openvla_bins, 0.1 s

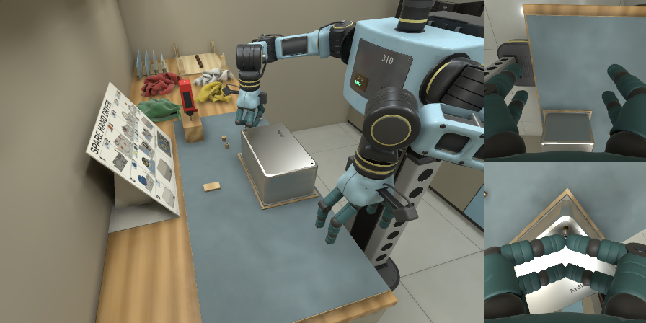R 26 -113 851, 3 79 62, 41 -57 71, 0, tips 19 -7 108, 19 8 109, -19 6 108, -19 -6 108. L 207 114 489, 3 78 62, -96 20 -20, 95, tips 18 56 132, 19 -56 131, -19 -56 131, -19 56 131. Base. Camera 1440, -3 -79 -62

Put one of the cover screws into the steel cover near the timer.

128 128 129 128 128 128 0 128 128 128 128 128 128 128 128 128 128 128 128 128 128 128 128 128 128 218 128 128 128 128 128 128 128 128 128 128 128 128 128 128 128
